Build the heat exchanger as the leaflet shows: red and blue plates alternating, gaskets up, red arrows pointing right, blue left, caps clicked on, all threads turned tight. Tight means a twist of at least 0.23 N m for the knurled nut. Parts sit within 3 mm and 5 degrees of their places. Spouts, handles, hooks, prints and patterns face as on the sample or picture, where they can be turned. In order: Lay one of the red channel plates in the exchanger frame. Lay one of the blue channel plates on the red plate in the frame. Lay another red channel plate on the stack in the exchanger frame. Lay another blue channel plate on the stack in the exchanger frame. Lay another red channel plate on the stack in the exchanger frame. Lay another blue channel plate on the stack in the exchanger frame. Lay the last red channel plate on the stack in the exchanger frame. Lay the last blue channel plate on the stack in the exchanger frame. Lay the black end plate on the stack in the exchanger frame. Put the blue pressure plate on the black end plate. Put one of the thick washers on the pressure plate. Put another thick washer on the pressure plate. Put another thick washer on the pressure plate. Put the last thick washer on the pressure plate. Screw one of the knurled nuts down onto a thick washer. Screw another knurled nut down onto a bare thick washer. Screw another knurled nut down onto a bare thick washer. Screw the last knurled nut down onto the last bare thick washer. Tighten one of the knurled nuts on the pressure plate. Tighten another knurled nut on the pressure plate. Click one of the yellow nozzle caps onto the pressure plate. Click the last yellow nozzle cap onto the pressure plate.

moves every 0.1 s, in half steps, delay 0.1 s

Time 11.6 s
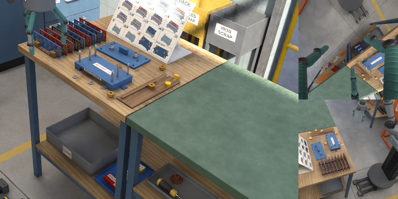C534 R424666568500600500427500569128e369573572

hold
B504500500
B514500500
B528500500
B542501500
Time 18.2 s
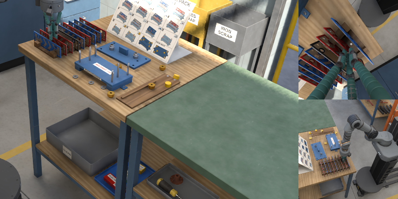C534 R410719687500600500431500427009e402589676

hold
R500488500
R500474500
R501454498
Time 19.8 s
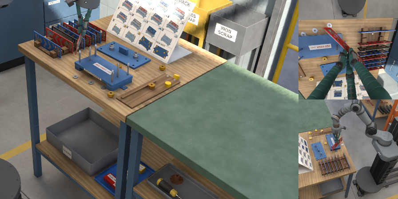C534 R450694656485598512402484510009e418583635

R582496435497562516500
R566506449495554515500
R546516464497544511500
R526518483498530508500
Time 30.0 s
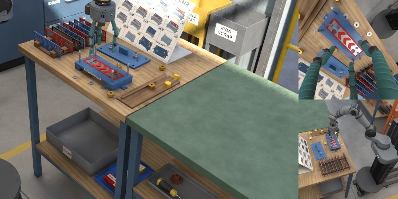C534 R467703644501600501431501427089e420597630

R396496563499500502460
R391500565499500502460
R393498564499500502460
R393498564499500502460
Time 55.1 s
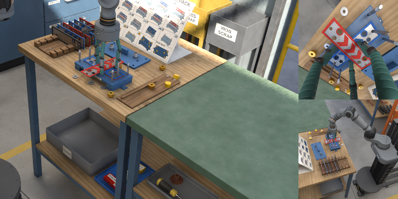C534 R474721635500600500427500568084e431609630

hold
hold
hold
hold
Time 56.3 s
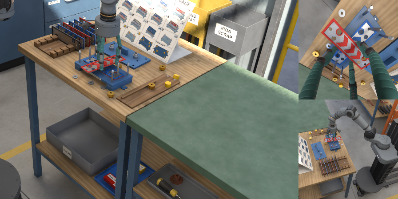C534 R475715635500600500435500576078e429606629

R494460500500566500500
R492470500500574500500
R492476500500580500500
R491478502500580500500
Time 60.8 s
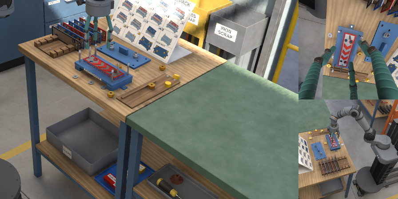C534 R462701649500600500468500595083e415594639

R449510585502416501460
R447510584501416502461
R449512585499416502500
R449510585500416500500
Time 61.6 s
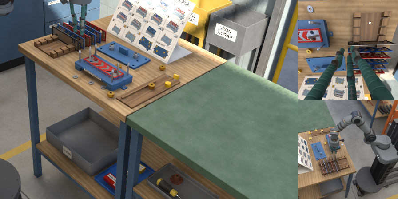C534 R439706686500600500400500496027e404593660

R454514576502420501500
R463518560500432500500
R474520544500448500500
R484518525502466501500
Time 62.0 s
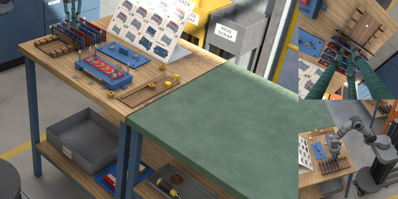C534 R429709702500600500420500440027e400596670

R495514509502482501500
R500508500
hold
hold
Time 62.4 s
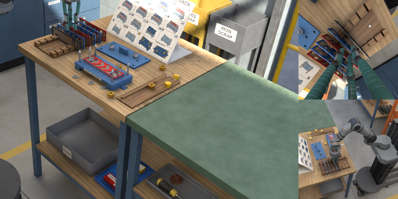C534 R427713705500600500431500427027e400598673

hold
hold
R502504501
R501512502500498500500
R501524502
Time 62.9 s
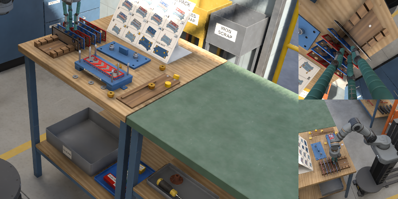C534 R427713705500600500431500428027e401598673

R502530501
R502526501
R502518501
R500508500
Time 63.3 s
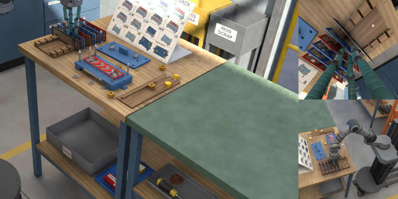C534 R428719706500600500432500427027e403601676

hold
hold
R500500500500500500473
hold
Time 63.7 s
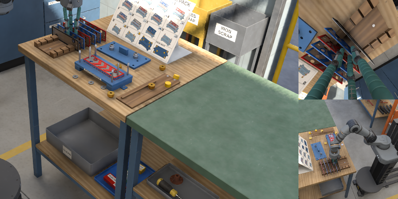C534 R428719706500600500432500427027e403602676

hold
hold
hold
hold
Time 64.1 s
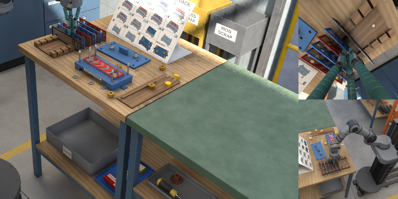C534 R428719706500600500432500427010e403602676

hold
hold
hold
hold
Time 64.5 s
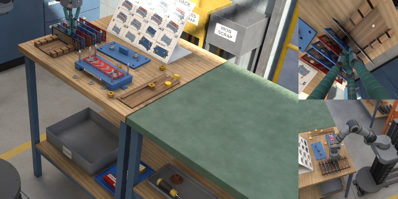C534 R428719706500600500432500427009e403602676

R502490501
R502476501
R502458501502504501500
R502444499502510501500
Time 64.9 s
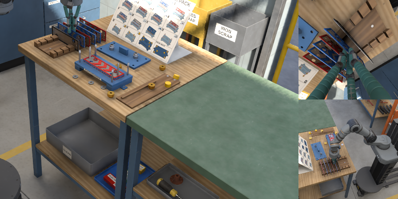C534 R428717706499600500432499427009e402601675

R510436486503520503500
R518438468503528505500
R533450445504538507500
R548464425504546507500
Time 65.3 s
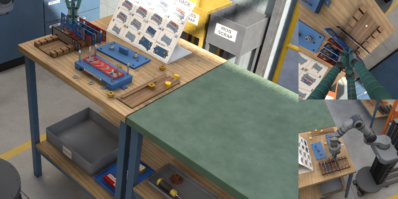C534 R430704702498600502422500437009e400594667

R556474410503548509500
R561480401503548511500
R564480400503548511500
R564482400501548511500
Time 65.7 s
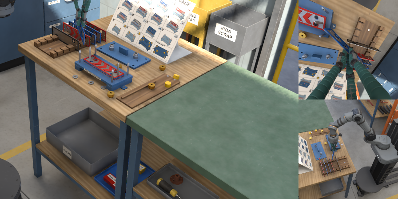C534 R443697681491599508404494473009e406592652

R564482400501548511500
R562482399501548511500
R562482399500548513500
R561484401498546512500
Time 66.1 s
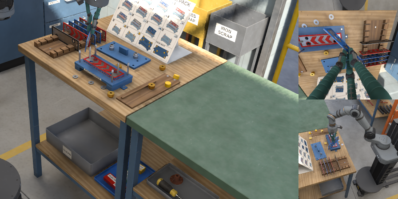C534 R458693659486598513402485509009e416594638

R556496412498546512500
R545512428498546514500
R532534449498546514500
R519554470496544513500
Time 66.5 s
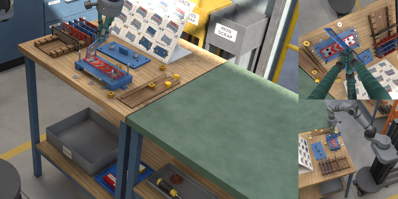C534 R469693641481596518413475543009e427602625

R507560490497536511500
R502556501498526508500
R499538502499516504500
R498520499498508501500
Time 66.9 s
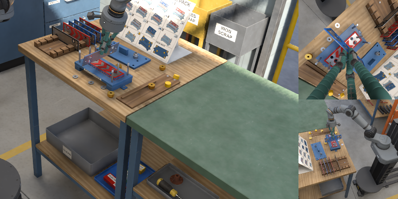C534 R471705639477595521429469563009e434611622

R500508500
hold
hold
hold
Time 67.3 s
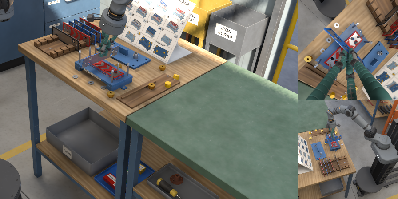C534 R471707639477595521430469565009e435612622

hold
R499508498
R497516497502502501500
R498516499
R500512500500500500521
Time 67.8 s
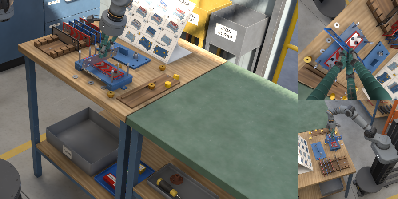C534 R470709639477595521431469565009e435613622

R500506500
hold
hold
hold
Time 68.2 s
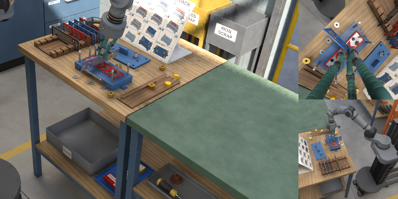C534 R470711639477595521431469565020e435614622

hold
R500502500499500498500
R499512502492500491500
R497522503484500485500
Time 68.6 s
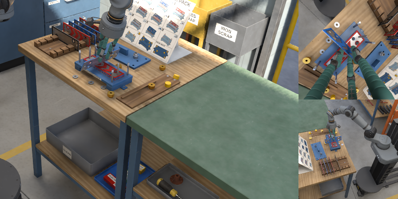C534 R471711639478595521430470565030e435613622

R496526507481500480500
R496526505481500480500
R497524503481500480500
R499522502482500482511
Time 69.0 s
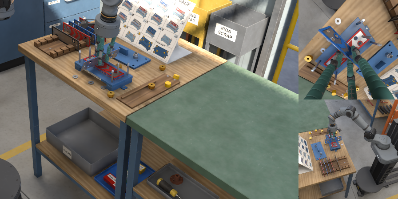C534 R470716639489599511428485568030e430607629

R502514499489498488500
R509506492495498496523
R514500488
R512500487500500500524
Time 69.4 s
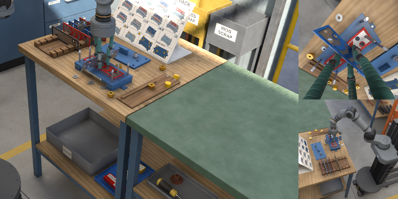C534 R470719639500600500427500568041e428606634

R509502490
R511502491500500500518
R512502489
R512504489500500500515
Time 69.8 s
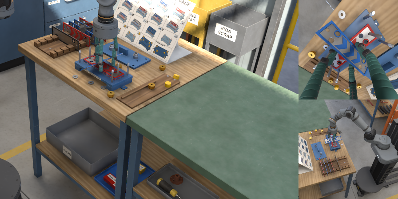C534 R472720637500600500427500568066e430607632

R508502494
R502500499
hold
R500500500500500500486
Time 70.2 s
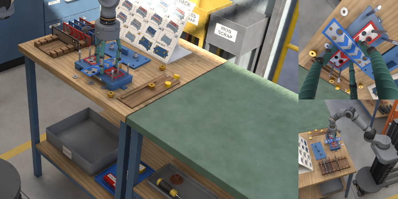C534 R475720635500600500427500568084e431608631

hold
hold
hold
hold
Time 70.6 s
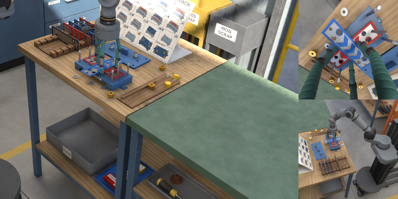C534 R474720635500600500427500568079e431608631

hold
hold
hold
R500490500
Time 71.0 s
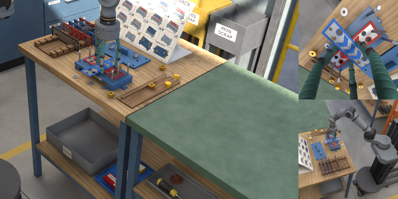C534 R474720635500600500427499568078e431608631

R500476500500494500500
R499462502500480500500
R499454502500466500500
R499456504500450500500
